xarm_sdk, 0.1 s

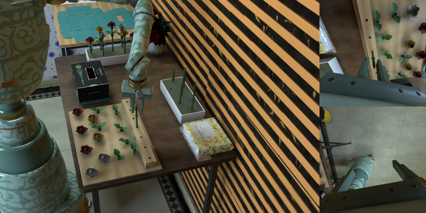R 368 -298 283, 0 0 -100, 0 -100 0, 110. L 377 390 130, -1 0 -100, -62 -78 1, 22. Base. Camera 1339 -183 1040, -64 45 -62, 55 83 4
right.set_servo_cartesian([367.8, -298.0, 282.8, 180.0, 0.0, 0.1])
right.set_gripper_position(850)
left.set_servo_cartesian([376.9, 390.2, 130.1, 179.3, 0.4, -38.4])
left.set_gripper_position(170)
base.move(0.0, 0.0, 0.0)

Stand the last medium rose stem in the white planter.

right.set_servo_cartesian([367.8, -298.1, 282.8, 180.0, 0.0, 0.1])
left.set_servo_cartesian([376.9, 390.6, 123.1, 179.4, 0.3, -38.4])
